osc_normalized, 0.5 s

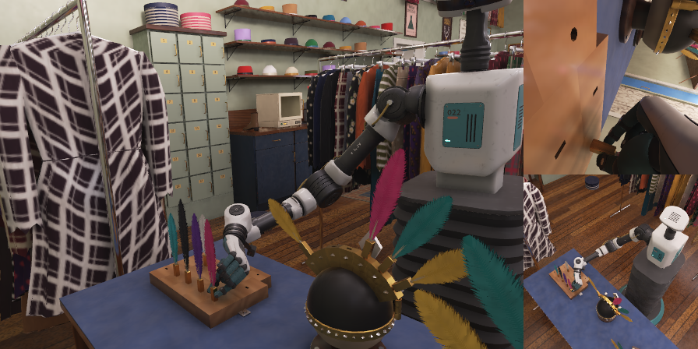R 562 -394 59, 86 -8 -50, 9 100 0, 2, tips 15 34 125, 15 60 127, 7 43 74, -10 40 66, -21 39 59. Base. Camera 1055 232 506, -72 -67 -21, -67 74 -5

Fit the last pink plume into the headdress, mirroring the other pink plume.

[-0.005, 0.004, 0.165, 0.000, 0.000, 0.000, 1.00, 0.005, 0.040, -0.014, 0.009, -0.039, -0.019, 0.006, -0.001, -0.030, 0.000, -0.003, -0.035, -0.001, 0.000, -0.029, 0.000, 0.000, 0.000]
